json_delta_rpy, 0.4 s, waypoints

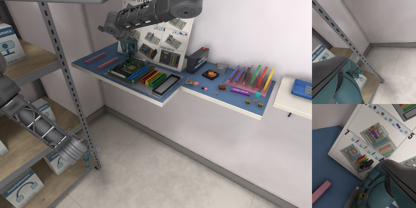R 529 14 914, -1 1 -100, 93 -36 -1, 6, tips 15 36 123, 23 56 125, 7 58 125, -10 40 63. L 75 111 632, -1 0 -100, -88 -48 1, 96, tips 15 12 123, 21 -106 124, 4 -106 125, -13 -107 122. Camera -371 -267 1364, 76 11 -64, 15 -99 0

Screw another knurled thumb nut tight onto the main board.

{"right": {"position": {"x": 0.4, "y": -1.0, "z": 0.6}, "rotation": {"roll": -0.5, "pitch": -0.4, "yaw": -34.7}, "grip": 0.08, "thumb": {"thumb_x": 0.2, "thumb_y": -2.2, "thumb_z": 0.1}, "index": {"index_x": 0.0, "index_y": 2.1, "index_z": 0.0}, "middle": {"middle_x": -0.4, "middle_y": 2.9, "middle_z": -0.1}, "ring": {"ring_x": 0.0, "ring_y": 0.0, "ring_z": 0.7}}, "left": {"position": {"x": 0.0, "y": -0.1, "z": 0.0}}}
